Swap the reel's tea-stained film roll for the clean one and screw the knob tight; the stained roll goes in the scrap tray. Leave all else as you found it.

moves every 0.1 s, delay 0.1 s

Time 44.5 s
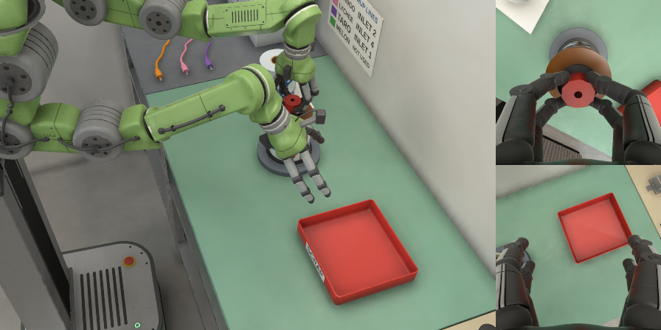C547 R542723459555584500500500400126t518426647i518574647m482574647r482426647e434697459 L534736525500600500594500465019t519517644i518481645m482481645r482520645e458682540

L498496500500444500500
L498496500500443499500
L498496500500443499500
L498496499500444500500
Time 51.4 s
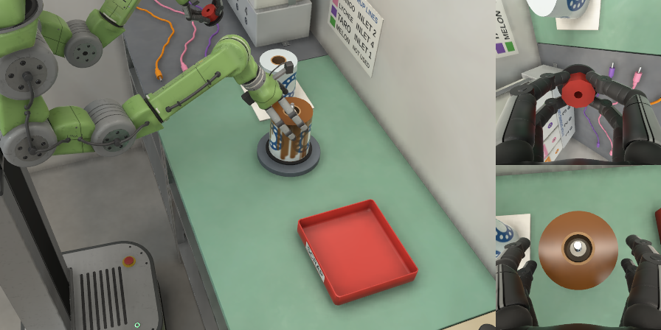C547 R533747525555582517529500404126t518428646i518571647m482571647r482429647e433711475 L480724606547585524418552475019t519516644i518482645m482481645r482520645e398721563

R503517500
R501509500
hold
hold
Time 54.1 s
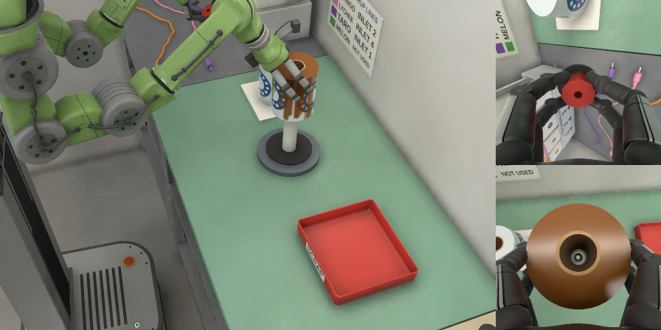C547 R535711523555582517529500404094t519444647i518555647m482556647r482445647e441696479 L480724606547585524418552475019t519516644i518482645m482481645r482520645e398721563

R515486456500510499500 Li502531483m502530485r502467483
R519499449500511499500 Li502531483m502530485r502467483
R520504448500511500500 Li502531483m502530485r502467483
R519506448500511500500 Li502531483m502530485r502467483
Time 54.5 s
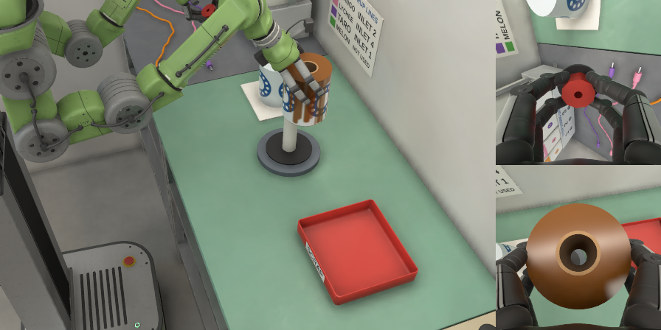C547 R542707505557582509515500401094t519444647i518555647m482556647r482445647e445695474 L480724605547585524418552475019t519516644i518482645m482481645r482520645e398721563

R518507449500511500500 Li502531484m502530486r502467483
R518506449500511499500 Li502531484m502530486r502467483
R518505449499511499500 Li502531483m502530485r502467483
R518506450499511499500 Li502531483m502529485r502467483
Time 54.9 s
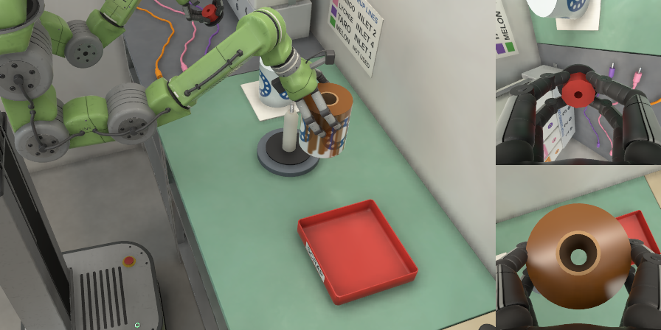C547 R551711484557582501500501400094t519444647i518555647m482556647r482445647e448696468 L480724605547585524418552475019t519516644i518482645m482482645r482520645e398721563

R519506450499511499500 Li502531484m502529486r502467483
R519509450500510499500 Li502531484m502529486r502467483
R518513451500510500500 Li502531484m502529486r502467483
R516521455500509500500 Li502531483m502529485r502467483
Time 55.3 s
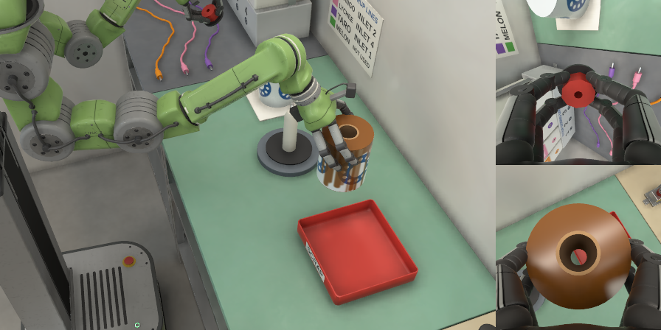C547 R560716463557582492485501401094t519444647i518555647m482556647r482445647e454696462 L480724605547585524418552475019t519516644i518482645m482482645r482520645e398721563

R514527460499508499500e508504488 Li502531483m502529485r502467483
R511536467499507499500 Li502531484m502529486r502467483
R508539476500505499500 Li502531484m502529486r502467483
R503537486 Li502531484m502529486r502467483
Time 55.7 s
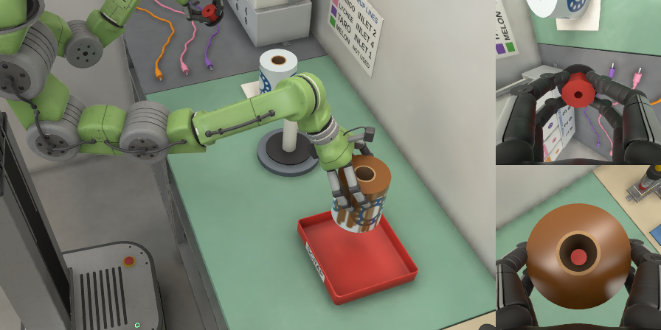C547 R566730447555582485474500403094t519444647i518555647m482556647r482445647e457700457 L480724605547585524418552475019t519517644i518482645m482482645r482520645e398721563

R501529492 Li502531484m502529486r502467483
R499515498 Lt498483492i502531484m502529486r502467483
Li502531484m502529486r502467483
Li502531484m502529486r502467483
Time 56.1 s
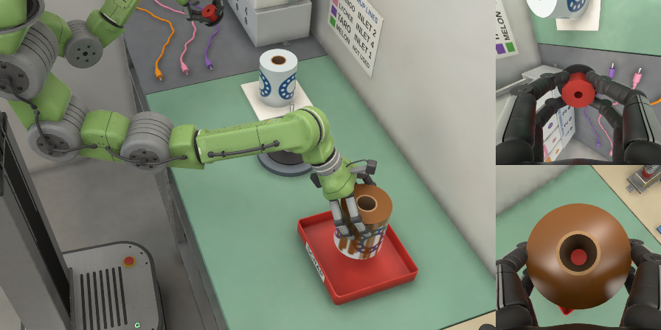C547 R568742443555582485473500404094t519444647i518555647m482556647r482445647e456703456 L480724605547585524418552475019t519517644i518482645m482481645r482520645e398721563

Li502531484m502530486r502467483
Li502531484m502530486r502467483
Li502531483m502530485r502467483
R498496502 Li502531483m502530485r502467483
Li502531483m502530485r502467483
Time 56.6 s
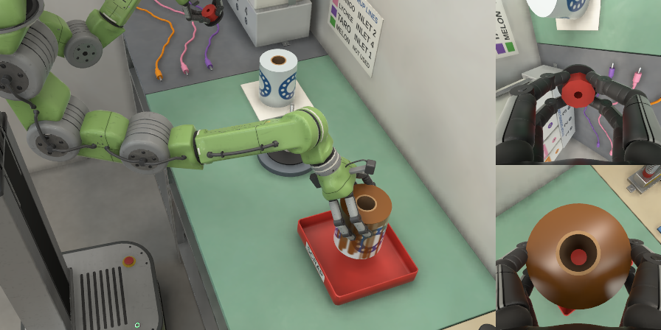C547 R568742443555582485473500404094t519444647i518555647m482556647r482445647e456703457 L480724605547585524418552475019t519517644i518482645m482481645r482520645e398721563

R497495502 Li502531483m502530485r502467483
Li502531483m502530485r502467483
Li502531483m502530485r502467483
Li502531483m502530485r502467483
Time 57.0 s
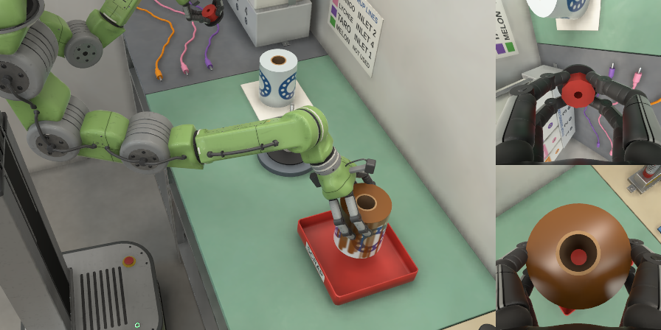C547 R568741444555582485473500404094t519444647i518555647m482556647r482445647e456703457 L480724605547585524418552475019t519517644i518482645m482481645r482520645e398721563

R498505501 Li502531483m502530485r502467483
R498519501 Li502531483m502530485r502467483
R497528501 Li502531483m502530485r502467483
R497527500 Li502531483m502530485r502467483
